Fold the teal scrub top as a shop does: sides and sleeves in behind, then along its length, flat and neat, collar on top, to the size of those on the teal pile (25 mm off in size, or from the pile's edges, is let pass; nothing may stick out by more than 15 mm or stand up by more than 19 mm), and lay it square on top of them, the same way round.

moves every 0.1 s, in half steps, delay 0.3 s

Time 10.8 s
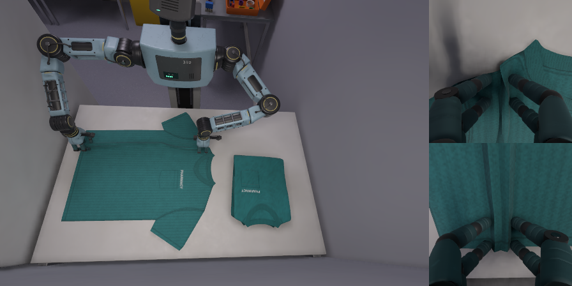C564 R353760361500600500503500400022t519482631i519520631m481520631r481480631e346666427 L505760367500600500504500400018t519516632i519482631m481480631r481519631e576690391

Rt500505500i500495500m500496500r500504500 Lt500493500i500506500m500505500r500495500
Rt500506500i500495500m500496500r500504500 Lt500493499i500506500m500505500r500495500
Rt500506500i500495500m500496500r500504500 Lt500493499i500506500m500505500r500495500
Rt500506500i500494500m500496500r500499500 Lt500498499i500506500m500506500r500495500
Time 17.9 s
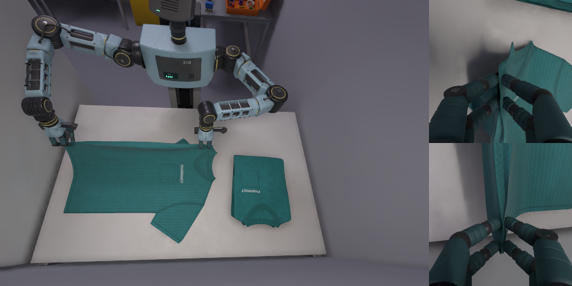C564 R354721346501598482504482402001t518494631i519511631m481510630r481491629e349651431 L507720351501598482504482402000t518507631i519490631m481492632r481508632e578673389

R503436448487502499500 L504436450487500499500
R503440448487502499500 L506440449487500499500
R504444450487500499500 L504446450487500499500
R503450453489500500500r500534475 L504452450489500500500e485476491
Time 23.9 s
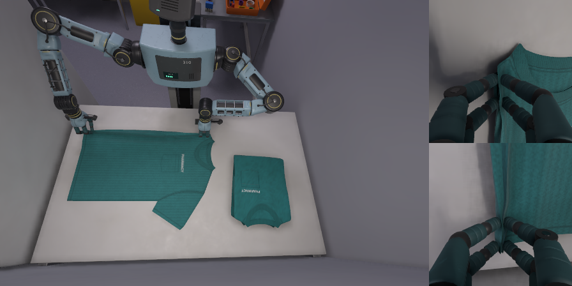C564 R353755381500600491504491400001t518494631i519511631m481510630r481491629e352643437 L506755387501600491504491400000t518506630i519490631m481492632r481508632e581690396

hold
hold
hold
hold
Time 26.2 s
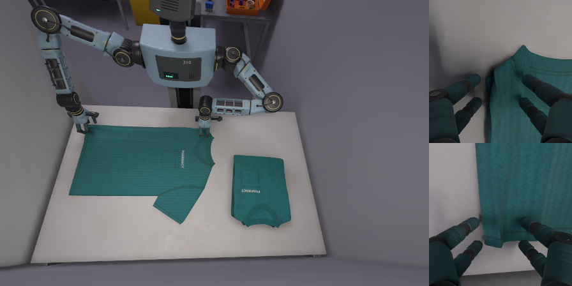C564 R352757386501600493504493400054t519465631i519535631m481535631r481465631e352642437 L506757391500600493504493400054t518535631i519465631m481465631r481536631e581691397

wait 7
Le498494496
R503496503 L501498502
R503494503 L501494502
R503490501503500501500 L501490502502500499500
R503484501504500500500 L503486501504500500500
R502480499506500499500 L502480499506500499500
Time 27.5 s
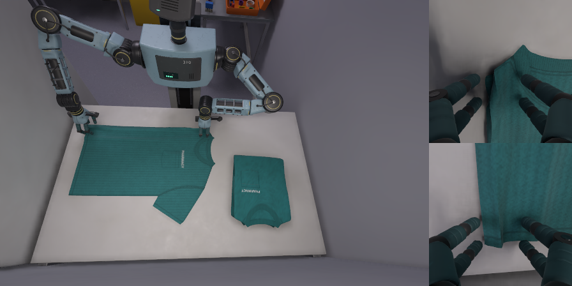C564 R353757386501600493504493400053t518466631i519535631m481534631r481466631e352642437 L506757391500600493504493400053t518534631i519465631m481466631r481535631e581691396

R501474497506500499500 L503476497507500501500
R501470493504500500500 L501472493
R502466490504500500500e508488499 L502470490504500500500
R502466486507500501500 L502468486506500499500
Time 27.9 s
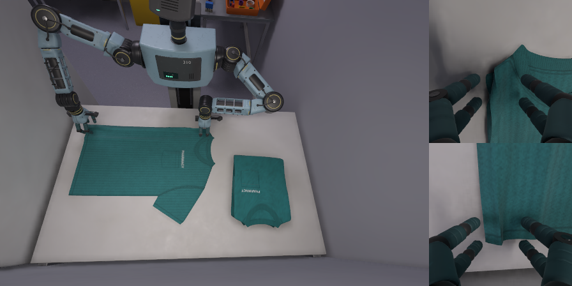C564 R353755386500600495504495400053t518466631i519535631m481534631r481466631e353641438 L506754391501600495504495400053t518534631i519465631m481466631r481535631e581689396

R502468486 L502470486
R501478488 L501478488504500500500
hold
hold
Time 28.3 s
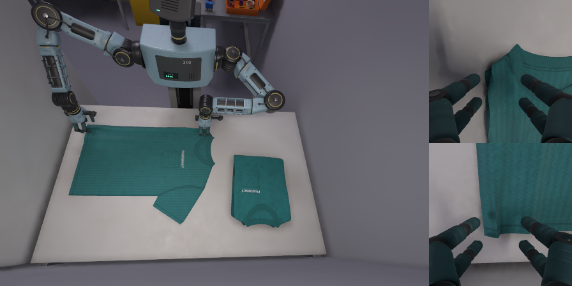C564 R353750384500600499504499400053t518466631i519535631m481534631r481466631e354639437 L506750389500600499504498400053t518534631i519465631m481466631r481535631e582687395

hold
hold
R510494487 L499494487
R513488470 L498490470
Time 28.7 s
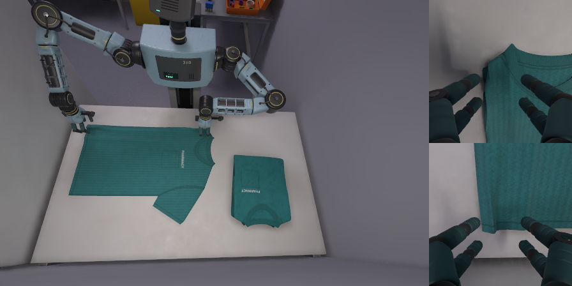C564 R353748383500600500504500400053t518466631i519535631m481534631r481466631e354639437 L506747388500600500504500400053t518534631i519465631m481466631r481535631e582686395

R513484455 L497484455
R510482443 L501482443
R506482436 L502482436
R505484428 L502484427
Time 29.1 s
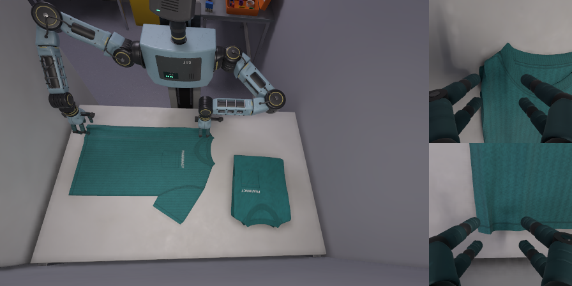C564 R354746379500600500504500400053t518466631i519535631m481534631r481466631e353640436 L506746384500600500504500400053t518534631i519465631m481466631r481535631e581686394

R504488421 L504490421e486486484
R505492414 L504494415e483488481
R506498412500500500500 L505498412e483490481
R505500412 L505502412
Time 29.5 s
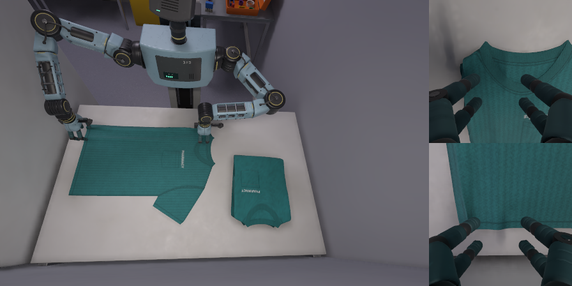C564 R355744367500600500504500400053t518466631i519535631m481534631r481466631e350648432 L506744373500600501504501400053t518534631i519465631m481466631r481535631e579684392

R499502419e494724476 L504504415e487498486
R495504425498504501500e518724466 L503504420
R499508424 L504506421
R509510417 L505508419
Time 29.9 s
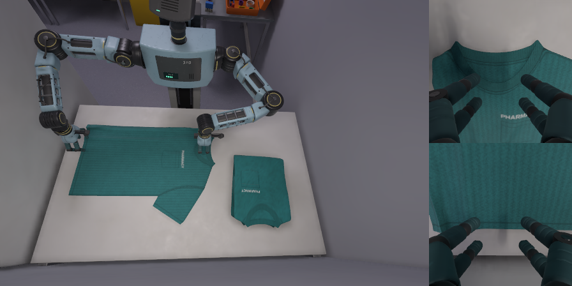C564 R356744352500600501505501400053t518466631i519535631m481534631r481466631e346671426 L506744358500600501504501400053t518534631i519466631m481466631r481535631e576683389

R514510413 L506512416
R514514413 L506518416
R510520419 L505522423
R508524429 L503528433
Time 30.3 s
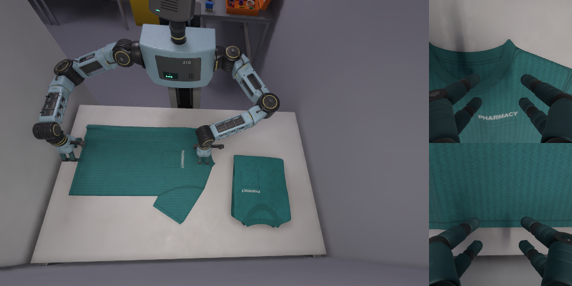C564 R355746340501600501503501400053t518466631i519535631m481534631r481466631e353696416 L507745345500600501504501400053t518534631i519466631m481466631r481535631e571683385

R505530443 L502534446
R505534456 L503538462
R504532470 L504536474
hold
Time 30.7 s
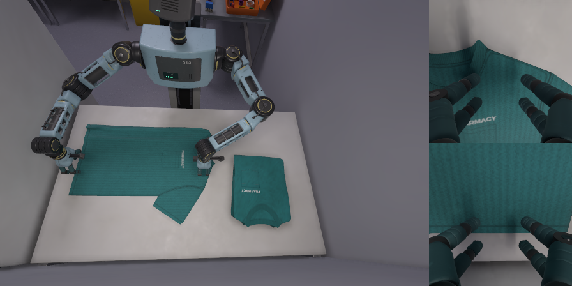C564 R356750328501600501503501400053t518466631i519535631m481534631r481466631e360701404 L507750333500600501504501400053t518534631i519466631m481466631r481535631e565685382

R502508495
hold
L501500502
hold
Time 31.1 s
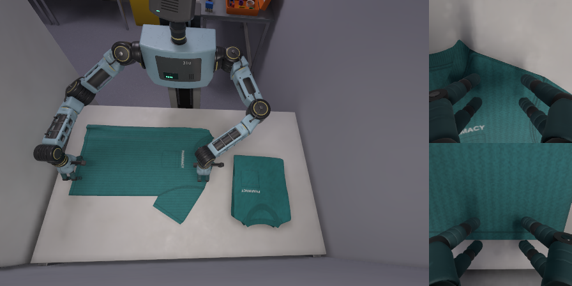C564 R356754324500600500503500400053t518466631i519535631m481534631r481466631e363702400 L507754329500600500504500400053t518534631i519466631m481466631r481535631e563687381

L501502502
R501504502 L501506502
R502510504 L502512504
R502516504 L502518504
R502520504 L502522504
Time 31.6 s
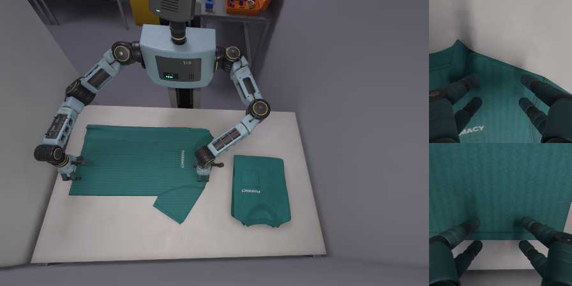C564 R356755323500600500504500400053t518466631i519535631m481534631r481466631e363702400 L507755329500600500504500400053t518534631i519466631m481466631r481535631e563687381

R502522504 L503522503
R502520504 L503520503
hold
L501506502
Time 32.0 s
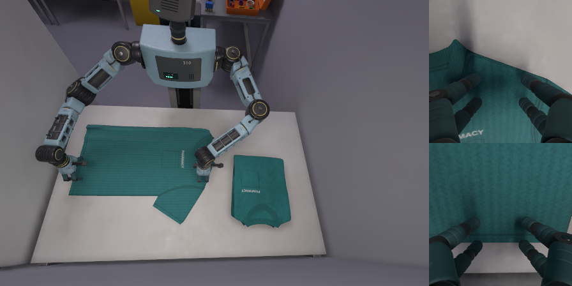C564 R356757324500600500504500400053t518466631i519535631m481534631r481466631e364703400 L507758329500600500504500400053t518534631i519466631m481466631r481535631e562688381

R503500501
hold
hold
hold
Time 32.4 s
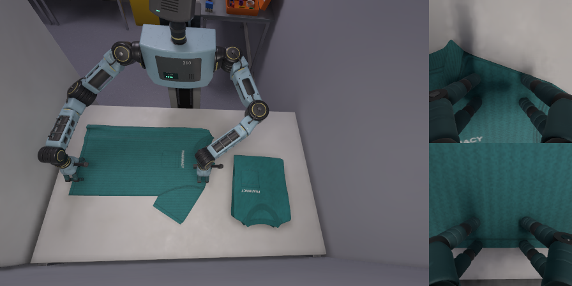C564 R356760324500600500504500400053t518466631i519535631m481534631r481466631e364703400 L507760329500600500504500400052t518534631i519466631m481466631r481535631e562689381

Rt500505500i500495500m500495500r500505500 Lt500495500i500505500m500505500r500495500
hold
Rt500505500i500495500r500505500 Lt500495500r500495500
Rt500505500i500495500m500495500r500505500 Lt500495500i500505500m500505500r500495500
Rt500505500i500495500m500495500r500505500 Lt500495500i500505500m500505500r500495500
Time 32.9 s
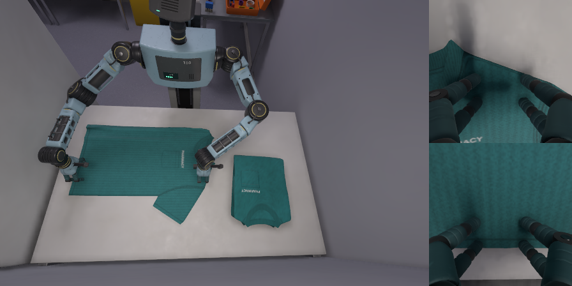C564 R356760324500600500504500400047t518469631i519532631m481532631r481468631e364703400 L507760329500600500504500400047t518531631i519468631m481468631r481532631e562689381

Rt500505500i500495500r500505500 Lt500495500i500505500m500505500r500495500
Rt500505500i500495500m500495500r500505500 Lt500495500i500505500m500505500r500495500
Rt500505500i500495500m500495500r500505500 Lt500495500i500505500m500505500r500495500
Rt500505500i500495500r500505500 Lt500496500i500505500m500505500r500495500
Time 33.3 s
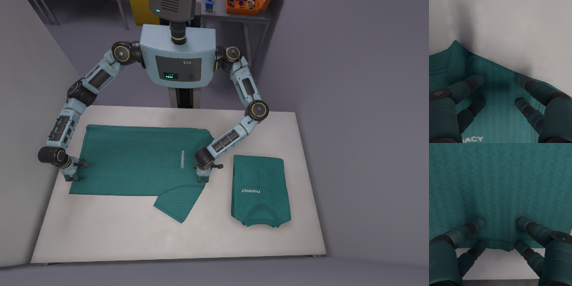C564 R356760324500600500504500400037t518474631i519527631m481527631r481473631e364703400 L507760329500600500504500400037t518525631i519472631m481473631r481528631e562689381

Rt500505500i500495500m500496500r500505500 Lt500496500i500505500m500505500r500495500
Rt500505500i500495500m500496500r500505500 Lt500496500i500505500m500505500r500495500
Rt500505500i500495500m500496500r500505500 Lt500496500i500505500m500505500r500495500
Rt500505500i500495500m500496500r500505500 Lt500496500i500505500m500505500r500495500
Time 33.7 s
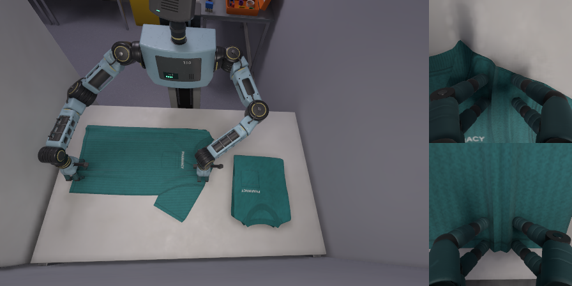C564 R356760324500600500504500400026t518480631i519522631m481522631r481478631e364703400 L507760329500600500504500400027t518520631i519477631m481477631r481523631e562689381

Rt500505500i500495500m500496500r500505500 Lt500496500i500505500m500505500r500495500
Rt500505500i500495500m500496500r500505500 Lt500496500i500505500m500505500r500495500
Rt500505500i500495500m500496500r500505500 Lt500496500i500505500m500505500r500495500
Rt500506500i500495500m500496500r500505500 Lt500496500i500505500m500505500r500495500
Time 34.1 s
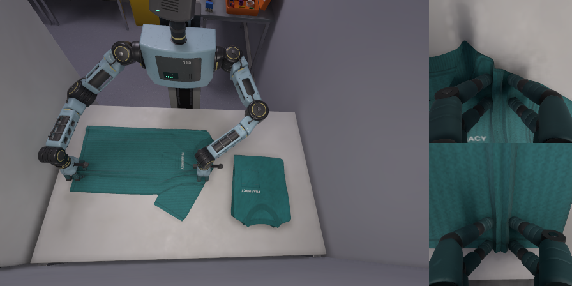C564 R356760324500600500504500400016t518485631i519517631m481518631r481483631e364703400 L507760329500600500504500400017t518515631i519482631m481482631r481518631e562689381

Rt500506500i500494500m500496501r500505500 Lt500495500i500505500m500505500r500495500
Rt500506500i500494500m500496501r500506500 Lt500495500i500505500m500506500r500495500
R501500502t500507499i500493499m500501500r500506500 Lt500495500i500506500m500506500r500495500
Rt500508499i500492499r500506500 Lt500495500i500506500m500506500r500494500
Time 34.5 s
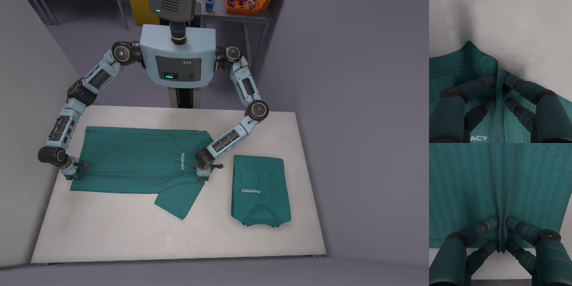C564 R356760324500600500504500400007t518490632i519514632m481514631r481488631e364703400 L507760329500600500504500400007t518511631i519487631m481487631r481513631e562689381

Rt500503498i500496498r500507499 L501502502t500494499i500507499m500507499r500494499
Ri500496498r500508499 Lt500493499i500505499m500507499r500493499
R501502502t500502498r500508499 Lt500498499i500503499m500508499r500492499
Rt500514494i500480491m500483493r500516491 Lt500493497i500511496m500509496r500490496
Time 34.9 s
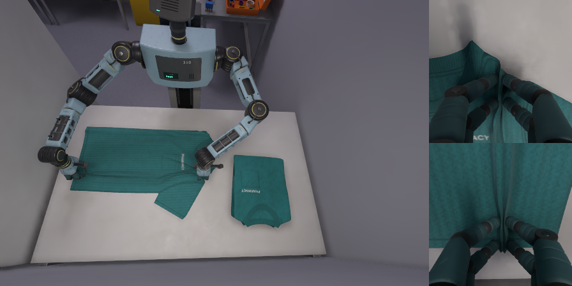C564 R356759324500600500504500400005t518493633i519514633m481516632r481492632e364703400 L507759329500600500504500400002t518508632i519489633m481490632r481510632e562689381

Rt500524487i500466480m500468483r500529479 Lt500482490i500528485m500526485r500474485
Rt500531480i500456467m500457471r500538466 Lt500473483i500540472m500538472r500461472
Lt500469479i500543466m500542466r500458466
Rm500460472
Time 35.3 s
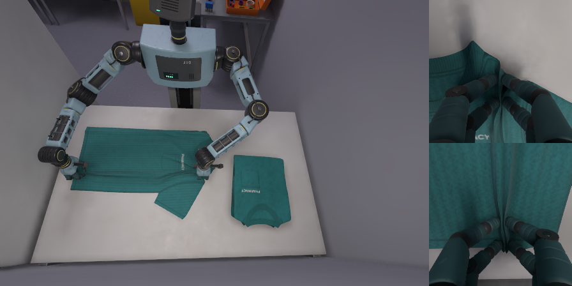C564 R356760324500600500504500400003t518494631i519513632m481515631r481496631e364703400 L507759329500600500504500400001t518507632i519490632m481492632r481509633e562689381

Rt501529480
Rr500537468
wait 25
R502490505 L502492505
R501480508 L504482509
R501470513 L504472514
R501464517 L503466516
R501462522 L503464521
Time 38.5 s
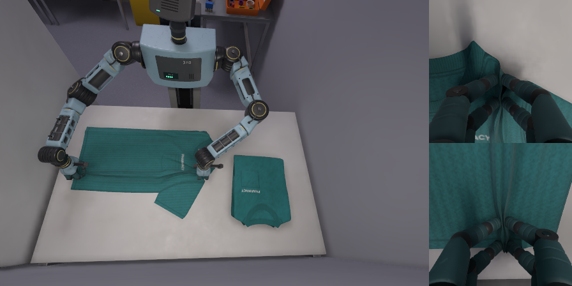C564 R356759324500600500504500400001t518495631i519512632m481514631r481496631e364703401 L507759330500600500504500400000t518507632i519490632m481492632r481509632e563689381

R501462526 L502462525
R500462530 L504462529
R500460535 L504460533
R500458539 L504460538
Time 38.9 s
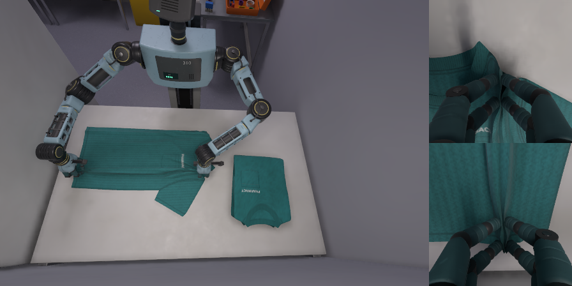C564 R356754326500600500504500400001t518495631i519512632m481514631r481496631e361702404 L508754332500600500504500400000t518507632i519490632m481492632r481509632e565686382

R502458543 L502460543
R500456544 L503458545
R501456546 L503458545
R499454547 L503456547e523476512
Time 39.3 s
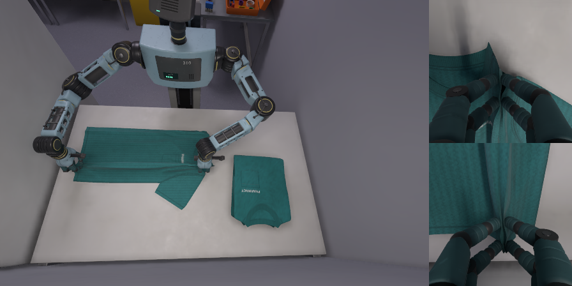C564 R356748332500600500503500400001t518495631i519512632m481514631r481496631e357699409 L508747337500600499504499400000t518507632i519490632m481492632r481509632e569684384

R500454548 L503456547
R498454549 L504454549
R499454551 L502454549
R500454553 L503454551
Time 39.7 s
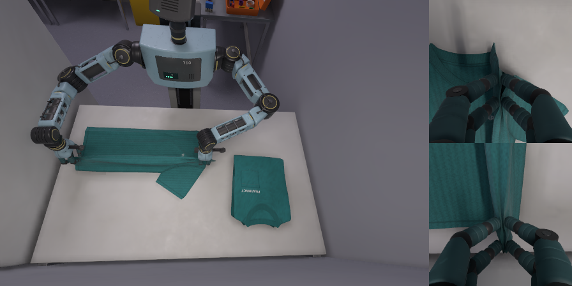C564 R356741339500600499503499400001t518495631i519512632m481514631r481496631e352694416 L508741344500600499504499400000t518507632i519490632m481492632r481509632e573681386

R500452553e476428548 L501454552
R501452552 L501456552
R503452551 L501456552
R504454553 L501456550
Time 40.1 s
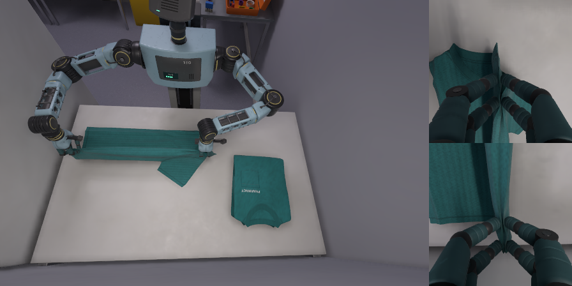C564 R355734346500600499503499400001t518495631i519512632m481514631r481496631e347685424 L508733352500600499504499400000t518507632i519490632m481492632r481509632e576678388

R500454555 L499456551
R497456556e507536530 L501458552
R496458554e503520531 L501458552
R498458554e501508528 L501458552
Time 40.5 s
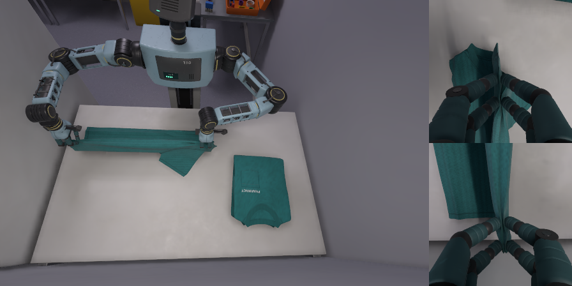C564 R356726354500600499504499400001t518495631i519512632m481514631r481496631e347688430 L508726360500600499504499400000t518507632i519490632m481492632r481509632e578675390

R500460553e501506528 L501460550
R499460551e500500529 L500460548
R498462549e498490529 L501464546
R499464547e496482535 L501464546
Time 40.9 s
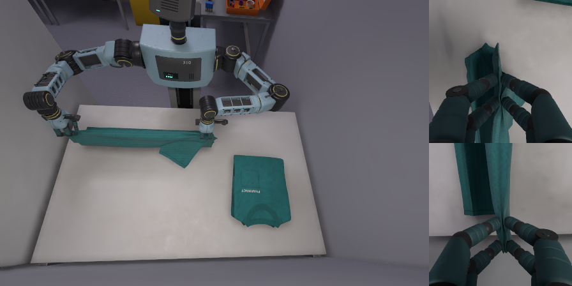C564 R355719362500600499504499400001t518495631i519512632m481514631r481496631e348691435 L507719368500600499504499400000t518507632i519490632m481492632r481509632e580672391

R500464544e495472533 L500466544
R501466541e495468537 L501466541
R500466539e496468535 L502468539
R501470537e498472529 L501470537
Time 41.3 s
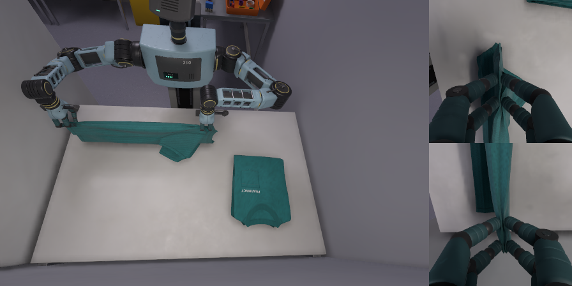C564 R355713370500600499504499400001t518495631i519512632m481514631r481496631e348690440 L507713376500600500504499400000t518507632i519490632m481492632r481509632e581670392

R500472535e499472527 L502474534
R500474530e500476524 L501476532
R501476526e500478520 L501480528
R500482520e500486515 L502486519
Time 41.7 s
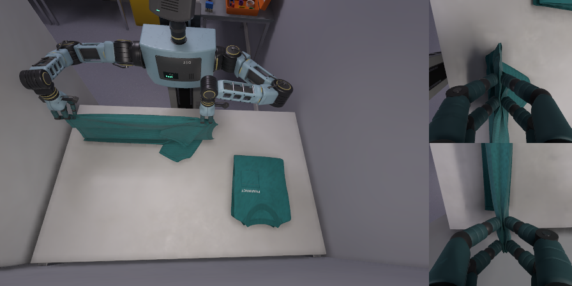C564 R354708376500600499503499400001t518495631i519512632m481514631r481496631e347685446 L507708382500600500504500400000t518507632i519490632m481492632r481509632e581667393

hold
hold
hold
hold
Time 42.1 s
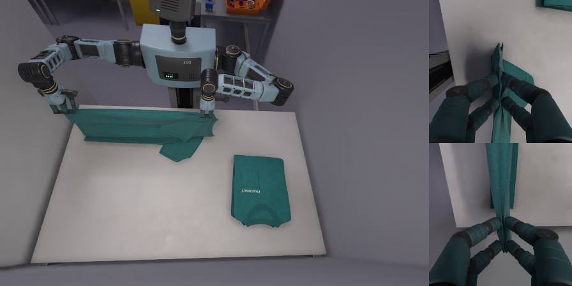C564 R354705380500600500503500400001t518495631i519512632m481514631r481496631e347682449 L507705385500600500504500400000t518507632i519490632m481492632r481509632e581666393

hold
hold
hold
hold
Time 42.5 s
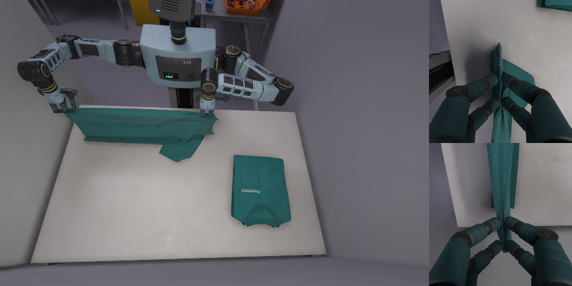C564 R354705380500600500503500400001t518495631i519512632m481514631r481496631e347682449 L507705385500600500504500400000t518507632i519490632m481492632r481509632e581666393

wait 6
R503496501 L502496504
R503486501e500486500 L502486504e501484502
R503470501e500470500 L503470503e501468502
R502458504e500456500 L503458501e501456502
R502456504e501456502 L503458503e500458500
R502468504e500468500 L502470504e499472498
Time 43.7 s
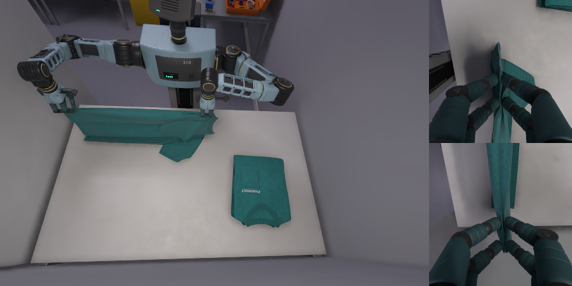C564 R354704380500600500503500400001t518495631i519512632m481514631r481496631e347681449 L507704386500600500504500400000t518507632i519490632m481492632r481509632e581664393

Le500482500
hold
L503496501
hold
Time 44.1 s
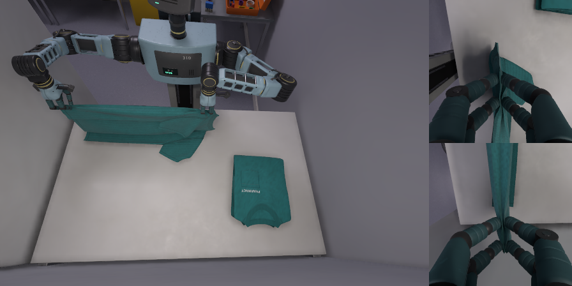C564 R354698380500600500503500400001t518495631i519512632m481514631r481496631e347675449 L507698386500600500504500400000t518507632i519490632m481492632r481509632e581658393

hold
hold
hold
B496500500
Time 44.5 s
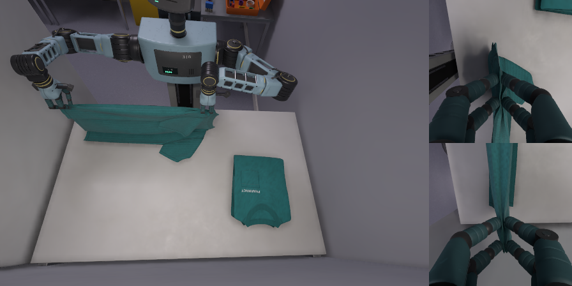C564 R354697380500600500503500400001t518495631i519512632m481514631r481496631e347675449 L507697386500600500504500400000t518507632i519490632m481492632r481509632e581658393

B485500500
B470500500
B456500500
B448500499
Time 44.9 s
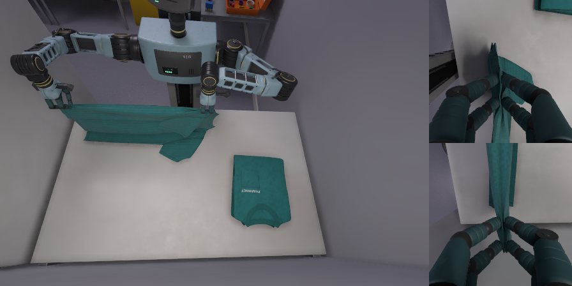C564 R354698381500600500503500400001t518495631i519512632m481514631r481496631e347675452 L507698386500600500504500400000t518507632i519490632m481492632r481509632e581658396

B445500499
B448500499
B457500500
B470500500
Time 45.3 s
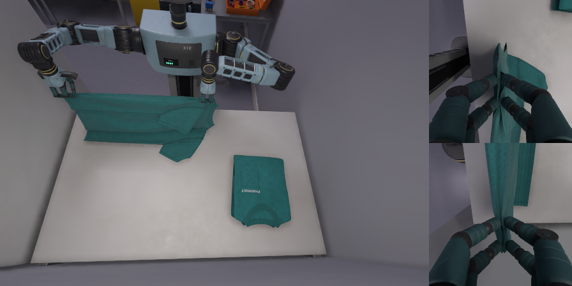C564 R353697402500600500503500400001t518495631i519512632m481514631r481496631e346675474 L506697408500600500503500400000t518507632i519490632m481492632r481509632e580658417

B485500500
hold
hold
hold
